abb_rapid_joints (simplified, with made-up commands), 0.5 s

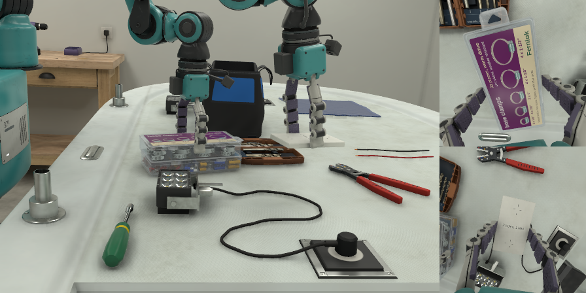R joints 6 49 126 4 82 -24, 702 -235 135, 15 5 -99, 30 -95 0, 69. L joints -25 46 151 0 90 42, 498 -43 52, 0 0 -100, 30 -96 0, 116. Torso joints 265. Camera 470 -1058 335, 9 96 -27, 100 -8 5
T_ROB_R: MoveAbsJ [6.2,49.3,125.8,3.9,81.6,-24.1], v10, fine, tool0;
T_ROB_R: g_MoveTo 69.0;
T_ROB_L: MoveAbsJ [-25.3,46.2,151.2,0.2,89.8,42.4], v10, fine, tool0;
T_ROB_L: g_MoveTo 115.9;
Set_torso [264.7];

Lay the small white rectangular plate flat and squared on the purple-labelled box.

T_ROB_R: MoveAbsJ [-0.4,39.6,135.9,2.9,81.6,-17.4], v200, fine, tool0;
T_ROB_R: g_MoveTo 61.0;
T_ROB_L: MoveAbsJ [-19.5,34.1,145.4,0.6,89.9,36.7], v150, fine, tool0;
T_ROB_L: g_MoveTo 116.0;
